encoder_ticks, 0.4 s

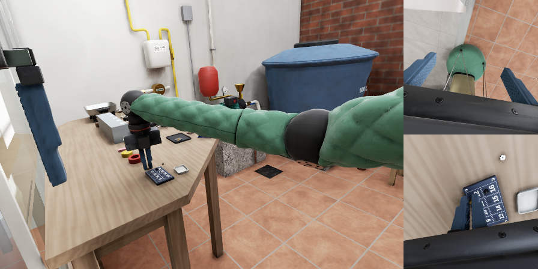R joints 62 22 -49 59 52 -99 38, 1009 -248 836, 0 0 -100, -25 -97 0, 6. L joints 87 38 -73 131 -82 103 -87, 539 63 1096, 0 0 -100, 0 -100 0, 110. Torso joints 657. Camera 344 3 1165, 76 -56 -33, -62 -78 -10
2758,2303,1494,2722,2644,918,2483,6,3037,2483,1216,3538,1111,3220,1061,110,657

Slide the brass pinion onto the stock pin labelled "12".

2758,2302,1494,2718,2643,921,2481,0,3037,2482,1216,3538,1111,3220,1061,110,657
